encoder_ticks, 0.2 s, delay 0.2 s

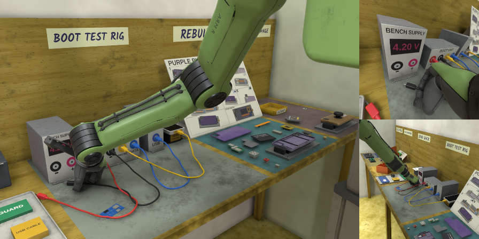R joints -10 41 76 -72 134, 322 -583 -5, 31 -17 -94, -51 -86 -2, 0, tips 18 35 105, 19 57 106, 6 44 69, -10 41 63. Torso joints 810. Base. Camera 361 175 426, -38 -87 -32, -92 40 0
1929,2511,2915,1231,3567,0,18,35,105,19,57,106,6,44,69,-10,41,63,810,0,0,2048

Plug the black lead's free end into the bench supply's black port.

1931,2509,2910,1232,3567,8,18,32,107,17,66,108,7,44,74,-10,41,66,810,0,0,2048
